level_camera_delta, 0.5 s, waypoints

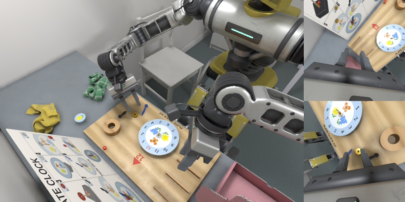R -80 603 480, 37 88 -28, -86 21 -47, 36. L 76 439 184, -31 93 -19, 22 26 94, 35. Base. Camera 1387, -1 77 64, 100 1 0

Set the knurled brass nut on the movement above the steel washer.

R502518496515449542500 B500500500
